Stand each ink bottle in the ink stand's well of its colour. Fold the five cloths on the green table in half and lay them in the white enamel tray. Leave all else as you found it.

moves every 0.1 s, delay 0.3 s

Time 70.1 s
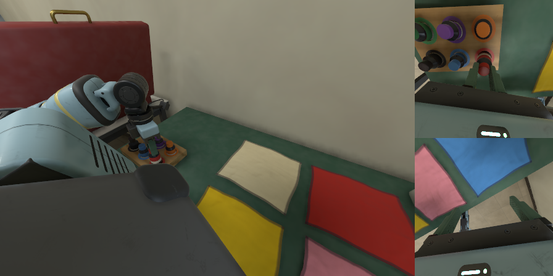C540 R606569183500600500562500422110e590541112 L453588335500600500562500422024e382553314 E552540

L500506500501500500500
L500507500
L500507500
L500506500
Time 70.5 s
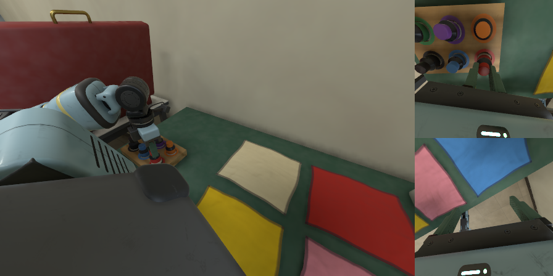C540 R606569183500600500562500422110e590541112 L453591335500600499562500422024e381553314 E552540

L500504499
hold
hold
hold
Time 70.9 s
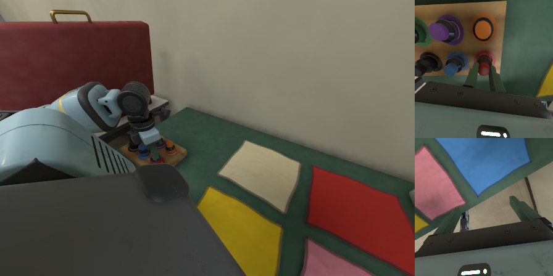C540 R606569183500600500562500422110e590541112 L453594335500600500562500422024e381554313 E552540

L500501500500500500527
hold
hold
hold
hold
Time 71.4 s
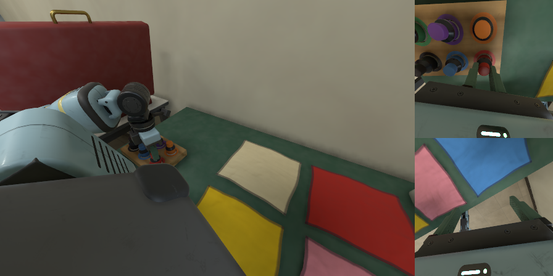C540 R606569183500600500562500422110e590541112 L453594335500600500562501422032e381554313 E552540

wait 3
E493500
E471502
E439505
E405508
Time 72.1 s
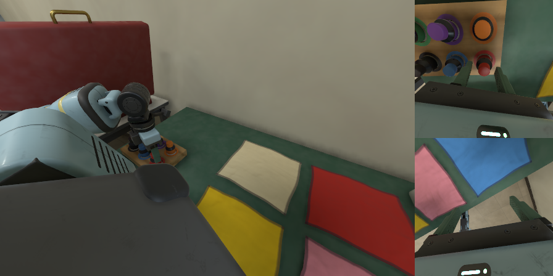C540 R606569183500600500562500422110e590541112 L453594335500600500562500422051e381554312 E552540

E379511
E364512
E364512
E379511
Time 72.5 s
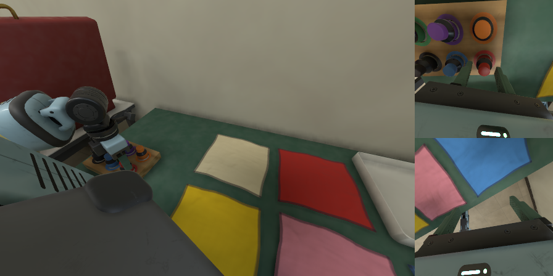C541 R613569206500600500578500437110e612540133 L432594323500600500577500437051e365553285 E540541

E406508
E442505
hold
hold
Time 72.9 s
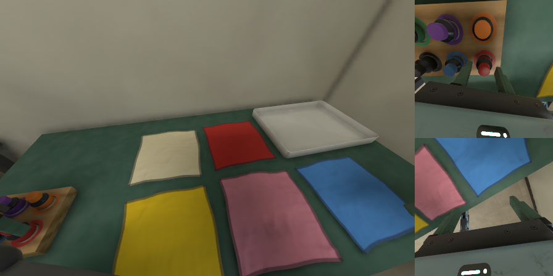C544 R604568277500600500600500495110e647539218 L389593263500600500600500495051e358552194 E503544

hold
hold
hold
hold
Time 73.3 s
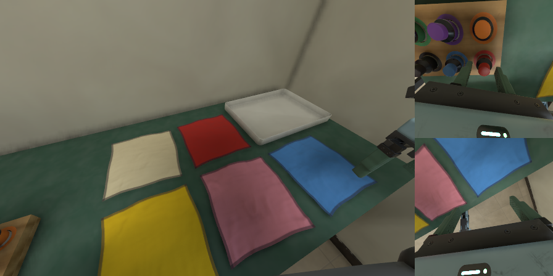C545 R596567292500600500600500510110e647539239 L385592247500600500600500510051e364552174 E495545

L500497500
L500495500
L500491501
L500487500
L500484500
L500483500
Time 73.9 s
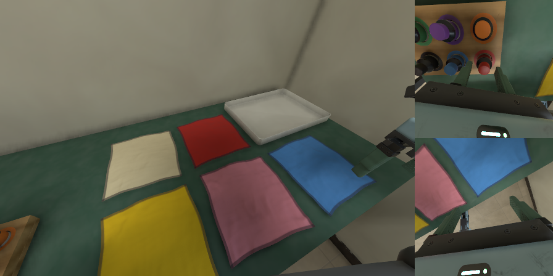C545 R596567292500600500600500510110e647539240 L385591247499600500600500510051e364552174 E495545

L500484501
L500486500
L500490500
L500494500e499496501
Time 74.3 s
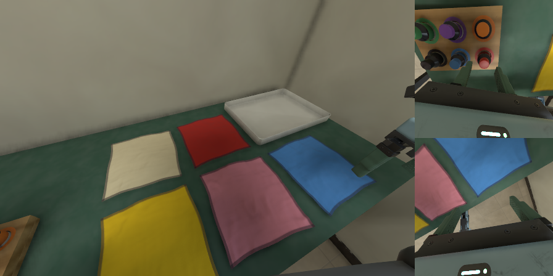C545 R596567292500600500600500510110e647539240 L385584247499600500600501510051e364552176 E495545

L500497500
hold
hold
B500498505
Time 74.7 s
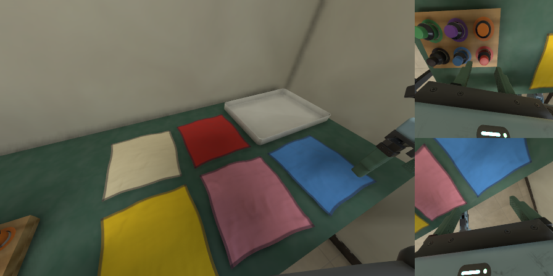C545 R596567292500600500600500510110e647539240 L385580247499600500600501510051e363551177 E495545

B502494518
B504488536
B506483551
B507480557
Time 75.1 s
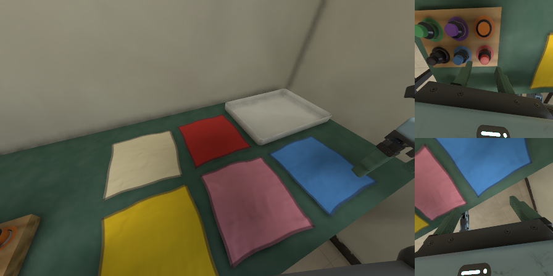C545 R596567292500600500600500510110e647539239 L385580247500600500600500510051e363550178 E495545

B507481554
B506485544
B504491529
hold
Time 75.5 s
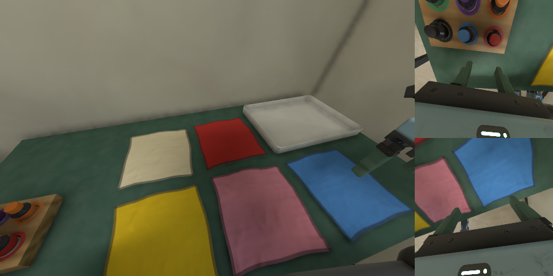C545 R596567292500600500600500510110e646539236 L385580247499600500600501510051e361550180 E495545

hold
hold
hold
hold
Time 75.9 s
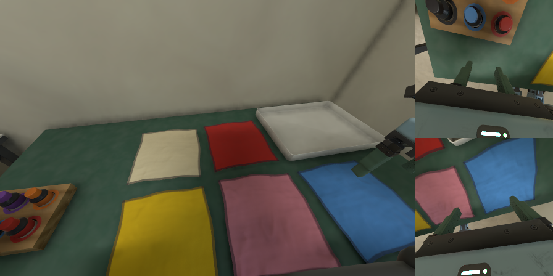C545 R596567292500600500600500510110e647539240 L385580247499600500600501510051e363550177 E495545

hold
hold
hold
hold
hold
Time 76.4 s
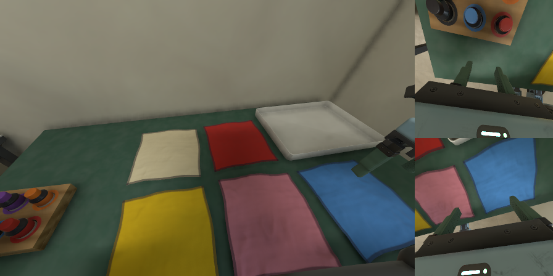C545 R596567292500600500600500510110e647539240 L385580247499600500600501510051e363550177 E495545

L501501501500500499500
L502501501
L502502502501501499500e500506501
L503502502501501498500e500508501
L503502502500501498500e499506501
L504502503500501498500e499504503
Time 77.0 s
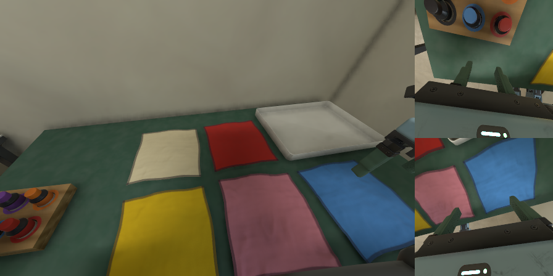C545 R596567292500600500600500510110e647539240 L386580247500600500600500510051e363550178 E495545

L505502504501501497500e500505504
L505503504501501497500e500507503
L505504504501502497500e500509504
L506503505501502497500e499509504
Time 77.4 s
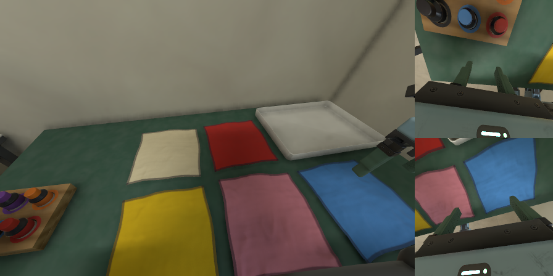C545 R596567292500600500600500510110e647539240 L387581248504600501600496508051e363553179 E495545

L507503505501502496500e500509506
L507503506501503496500e500510507
L508503507502503496500e500509507
L509503507502503496500e500509507
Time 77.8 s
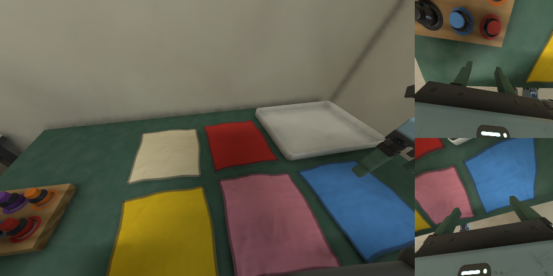C545 R596567292500600500600500510110e647539240 L390582250508600503600491505051e362556181 E495545

L509502507501503496500e499509508
L509502508501503496500e499509509
L510502509502504496500e500510511
L511502509502504496500e500509511
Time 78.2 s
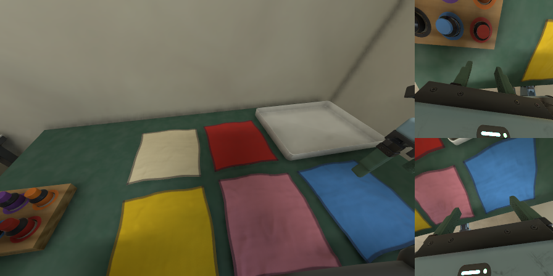C545 R596567292500600500600500510110e647539240 L393583253515599504599485500051e362560184 E495545

L512501509501505496500e499509512
L512501510501505496500e499509513
L512500510502505496500e500508514
L513500510502506496500e500508515
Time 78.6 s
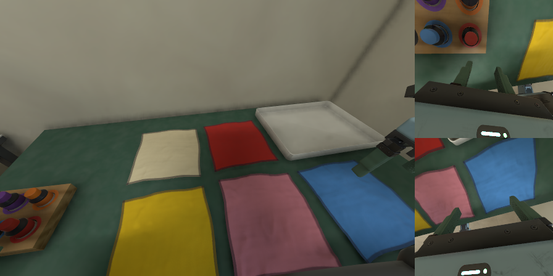C545 R596567292500600500600500510110e647539240 L398584257521598505598480494051e362564188 E495545

L513499510502506497500e500507516
L513498510502506497500e500505516
L514498510502506497500e500504516
L514498510501506498500e500504519
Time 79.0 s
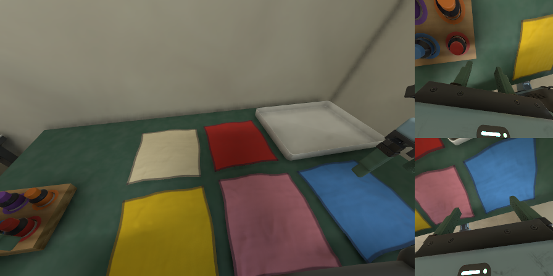C545 R596567292500600500600500510110e647539240 L403584262527596505595474485051e362568195 E495545

L513497510501507498500e500503519
L513496510502507498500e500501518
L513496509502507499500e500500518
L513495509501507499500e500499519
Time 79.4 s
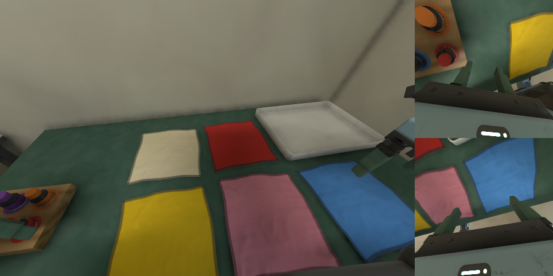C545 R596567292500600500600500510110e647539240 L409583266530595505593472475051e361570203 E495545

L512495509501506499500e500497518
L512495509501506500500e500495519
L512494508502507501500
L511494507502507501500e500495516
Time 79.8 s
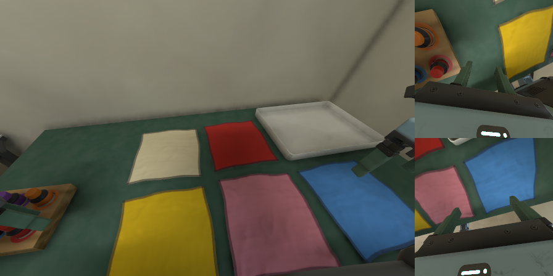C545 R596567292500600500600500510110e647539240 L415581270532595503589471465051e361569211 E495545

L510495506501506501500e500493515
L509494506501506501500e500490515
L508494506501506502500e500489515
L507494506501505503500e500488515
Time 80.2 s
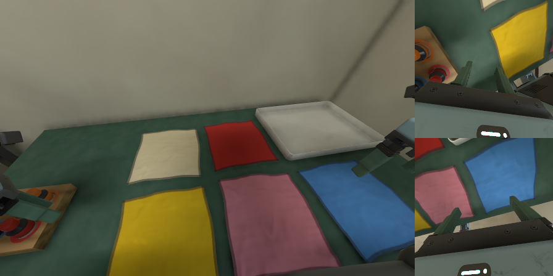C545 R596567292500600500600500510110e647539240 L419579273531595502586473457051e361567219 E495545

L506494505501505503500e500487513
L505494505501505503500e500487511
L504494504500504503500e500486510
L504494504500504503500e500486510
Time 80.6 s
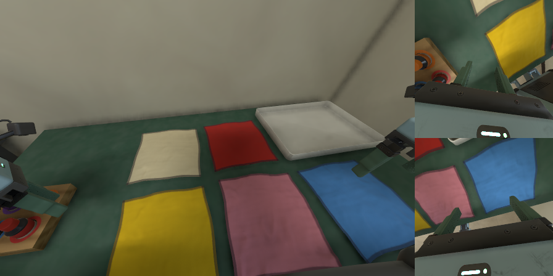C545 R596567292500600500600500510110e647539240 L423576276527596501582477448051e361562226 E495545

L503494504501504503500e500487509
L502494503501503504500e500486508
L501494503500503504500e500485507
L500495503500503504500e500484505
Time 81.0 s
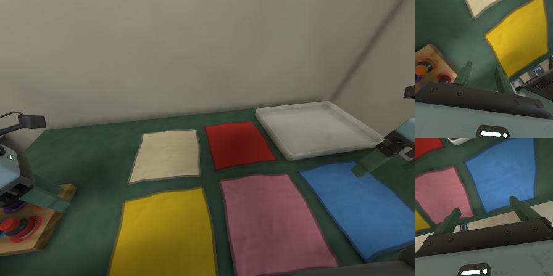C545 R596568292500600500600500510110e647539240 L425574278523597499580481443051e361556231 E495545

L499495503500502504500e500487505
L499495502501501504500e500486503
L499495502501501503500e500487502
L498495502500501503500e500487502
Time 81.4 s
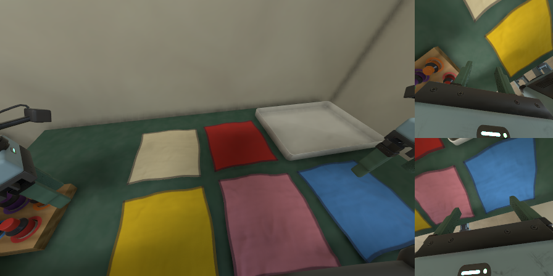C545 R596568292500600500600500510110e647539240 L425572279517599499578486439051e362550234 E495545

L497496501500501504500e500486501
L497495501500501504500e500488501
L497496501500501503500e500488500
L497496501500500503500e499489499
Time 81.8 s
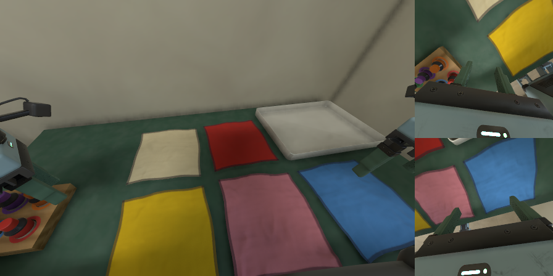C545 R596567292500600500600500510110e647539240 L424569280511599499578491438051e362543235 E495545

L497496501501500503500e500490500
L497496501e500492500
Re500500499 L497497501500500502500e500491499
L497497501500499502500e500491498
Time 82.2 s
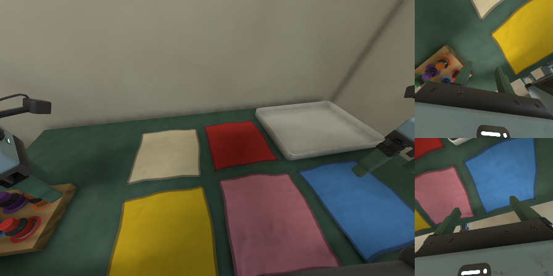C545 R596567292500600500600500510110e647539240 L423567280506600499578495438051e362538236 E495545

L497497500500499502500e501492499
L497497500500500502500e500495499
L497498500500500502500e501495500
L498498500e500496499
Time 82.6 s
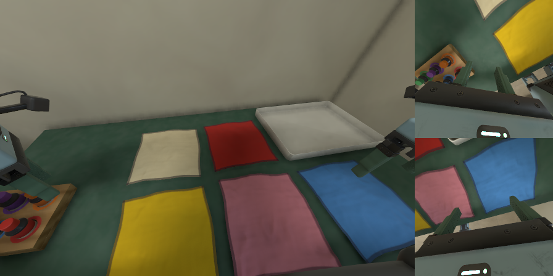C545 R596567292500600500600500510110e647539240 L421566280503600500578497438051e362534235 E495545

L498498500e500496498
L498499500500500501500e500495498
L499499500e500496499
Le500499500
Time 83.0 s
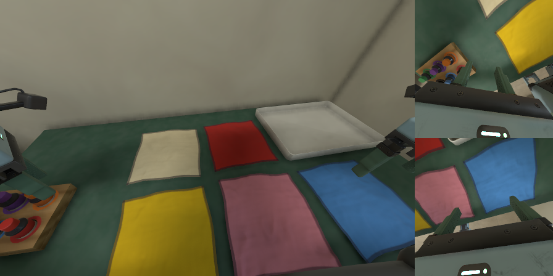C545 R596567292500600500600500510110e647539240 L420565280501600500579499438051e362532235 E495545

hold
hold
hold
hold
R498500500500500501500
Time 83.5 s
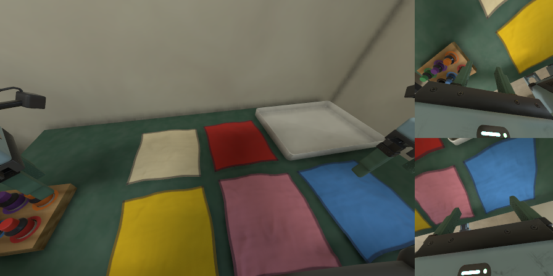C545 R596567292500600500600500510110e647539240 L420565280500600500579500438051e362531234 E495545

R494501501500501502500
R490501502500501504500
R486501503500502506500
R482500504499503508500
R477500504499503510500
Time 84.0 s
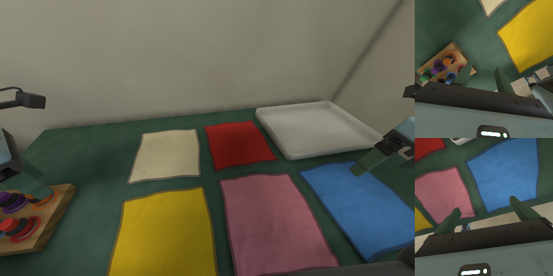C545 R594567292498600500600502509110e647539240 L420565280500600500579500438051e362531234 E495545

R473499504499503512500
R469498504498504513500
R465497504496506515500
R462494503495507517500
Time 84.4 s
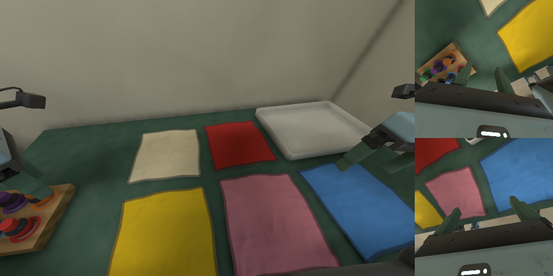C545 R585568293485599499599515505110e646539242 L420565280500600500579500438051e362531234 E495545

R459491503494508518500
R456488502492509519500e497499513
R454485502489510521500e495499513
R453480503487511522500e495501514
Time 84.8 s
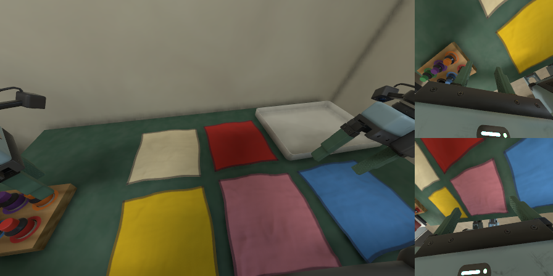C545 R569565295462592496592538494110e645540247 L420565280500600500579500438051e362531234 E495545

R453477503485512523500e493502515
R453472504482513523500e493503516
R455469506479514523500e492502516
R457466508476514524500
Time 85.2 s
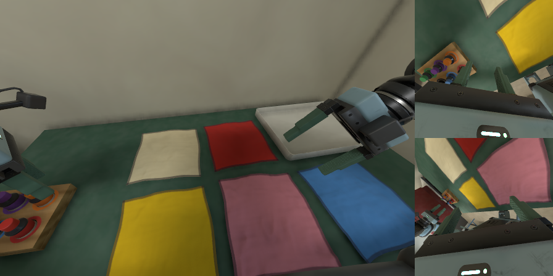C545 R549558296435575489574561471110e642540253 L420565280500600500579500438051e362531234 E495545

R460463512473514524500
R463462516470515524500
R467461520467515523500e489503517
R472463525464514522500
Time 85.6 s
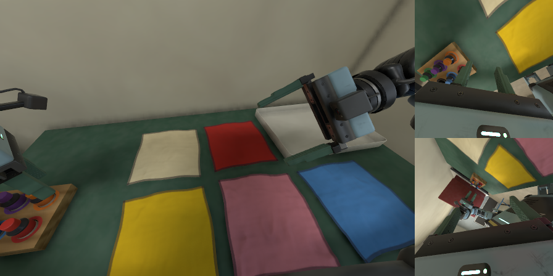C545 R529545299411543485542565436110e638542261 L420565281500600500579500438051e362531234 E495545

R476466531462514522500
R480471536460514521500
R483478541458514520500
R486486544457513520500
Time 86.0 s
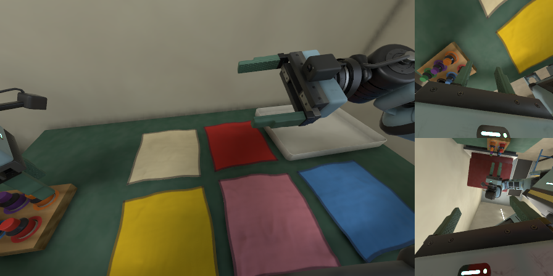C545 R516530307401510492511536407110e633543269 L420565280500600500579500438051e362531234 E495545

R489494546456513519500
R492503547455513518500
R493511546456513517500
R494517545458514514500e482504516
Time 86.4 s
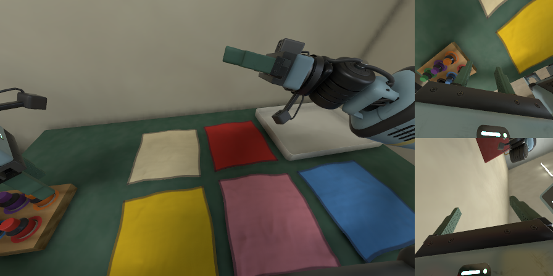C545 R507520327404481521487464408110e627547277 L420565280500600500579500438051e362531234 E495545

R495520541460515511500
R496525536462515508500
R496530529463514505500e484493513
R496536521464514502500e482493513
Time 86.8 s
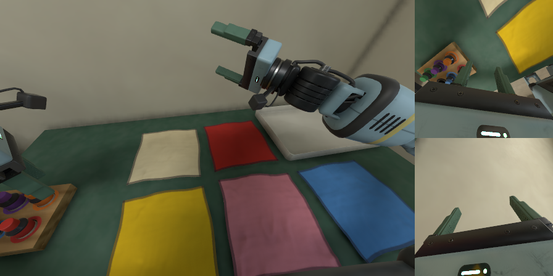C545 R504525346416485552487413453110e619549283 L420565280500600500579500438051e362531234 E495545

R496541513465513499500e483492512
R496542505466513498500
R497542497467512496500
R499541489469511494500
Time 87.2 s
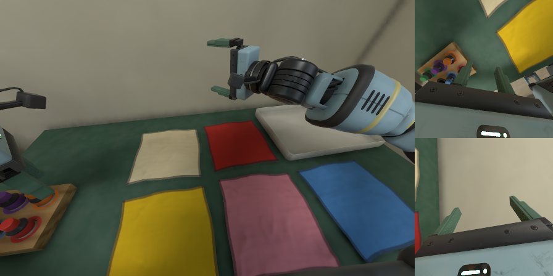C545 R502540358430516570488401510110e612547289 L420565280500600500579500438051e362531234 E495545

R501539483470510492500
R502536478472509491500
R503532475474508490500
R504528472476507489500
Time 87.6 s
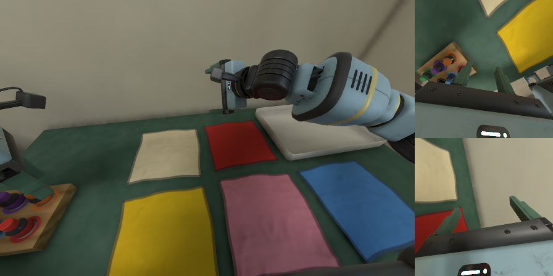C545 R501558355445554564487419557110e604543294 L420565280500600500579500438051e362531234 E495545

R506522470478506488500e484487506
R507518470479505488500
R508514471481504489500
R508511472483504489500
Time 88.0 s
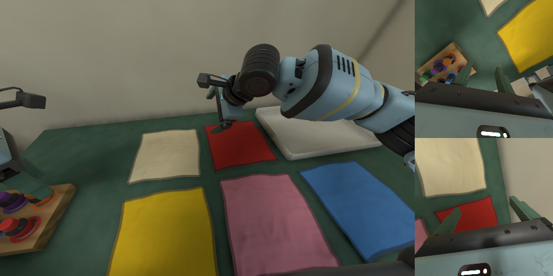C545 R503571343463582543485449585110e597540297 L420565280500600500579500438051e362531234 E495545

R508507474486503489500
R508504476488502490500
R507502479489502491500
R507501482490502492500e492494502
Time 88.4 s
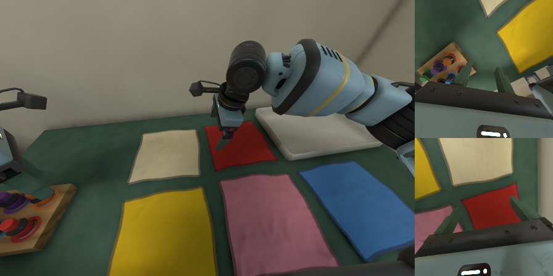C545 R507577331481596521485476596110e592537299 L420565280500600500579500438051e362531234 E495545

R506501485492501494500e495495501
R505500488494500495500e495496501
R504499491496500496500 L500500500
R502500494497500497500
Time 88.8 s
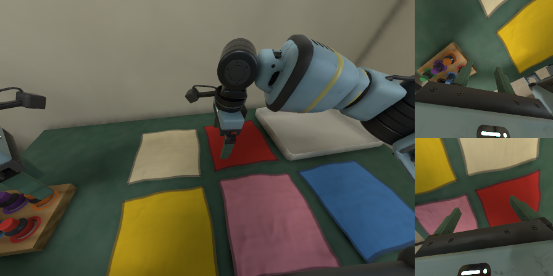C545 R510577322495600506486493599110e588534300 L420565280500600500579500438051e362531234 E495545

hold
hold
R500500500
hold
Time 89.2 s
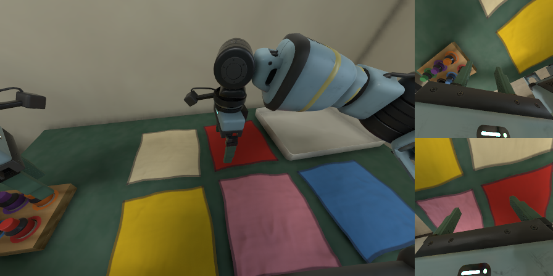C545 R512577318500600500486500599110e587533300 L420565280500600500579500438051e362531234 E495545

hold
R498501502500500500460 L501502504500501500510
R495503504500500500460 L504505509500503500500
R491506507500500500460 L507509516500506500500
R487508510500500500472 L509513523501509500500
R484509512 L512516529501512500500
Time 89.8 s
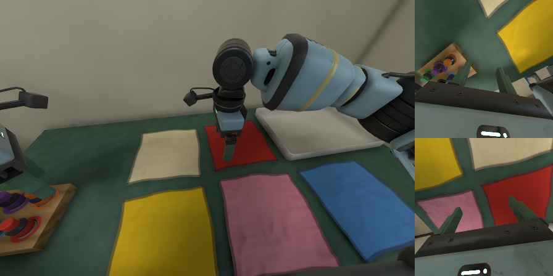C545 R511578319500600500486500599096e586533300 L420565282500600500578500437061e362531235 E495545

R482510514 L513518533500513500500
R481510514 L514519534500513500500
R480511514 L514520534500514500500
R480511514 L514519534501514500500e517503526
